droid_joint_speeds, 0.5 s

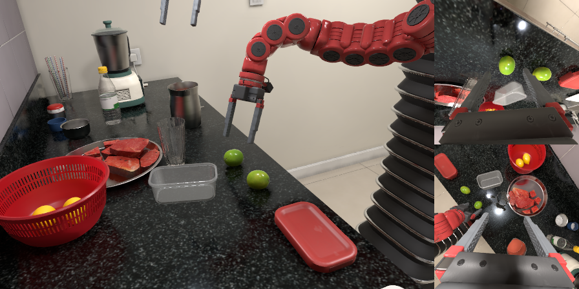R joints 70 31 -34 10 21 -37 141, 688 -236 380, 33 29 -90, 75 -66 6, 80. L joints -9 11 -27 16 -67 -32 55, 590 -83 79, 37 21 -91, -49 87 0, 73. Torso joints 860. Camera 917 691 462, -29 -85 -44, -93 35 -6

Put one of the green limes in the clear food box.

[0.00, 0.00, 0.00, 0.00, 0.00, 0.00, 0.00, 0.00, 0.11, 0.02, 0.09, -0.09, 0.20, 0.08, 0.17, 0.09, 0.000]
